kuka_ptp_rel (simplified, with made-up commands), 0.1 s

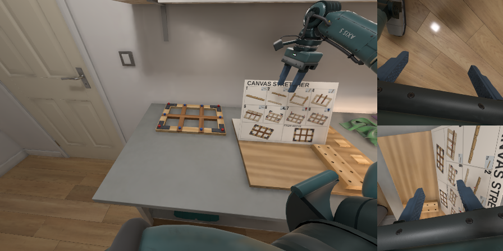R joints 124 68 -107 64 -85 109 -77, 443 -555 1140, 0 1 -100, 95 -31 0, 60. L joints -15 31 -54 41 -146 8 -154, 20 370 402, 1 -1 -100, -1 100 -1, 110. Torso joints 403. Base. Head -20 39. Camera 109 -29 1341, 73 -27 -63, -34 -94 0

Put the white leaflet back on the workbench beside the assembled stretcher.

R: PTP_REL {A1 -0.99, A2 -1.70, A3 0.01, A4 -3.24, A5 0.06, A6 -0.60, A7 -1.62}
L: PTP_REL {A1 -0.05, A2 0.00, A3 0.12, A4 0.05, A5 -0.11, A6 0.04, A7 0.01}
